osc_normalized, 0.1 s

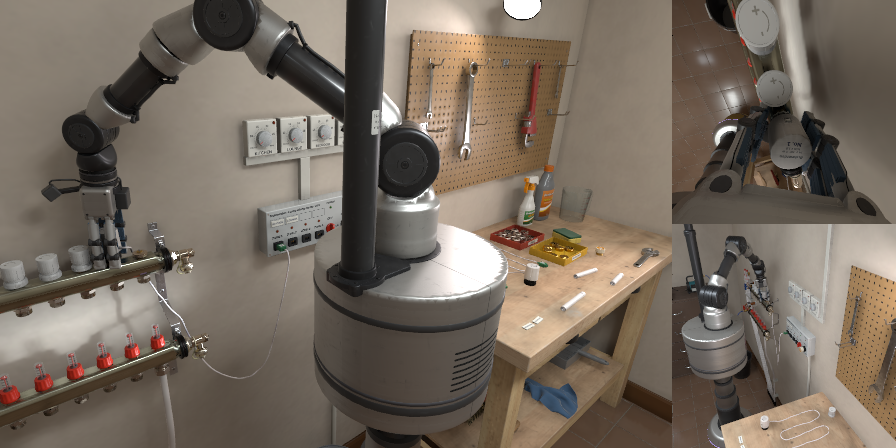R 450 405 306, 14 0 -99, 89 -44 13, 48. Camera -477 547 689, 73 -58 -36, -62 -79 2

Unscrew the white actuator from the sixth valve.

[0.000, 0.000, 0.000, 0.000, 0.000, 0.000, 0.22]
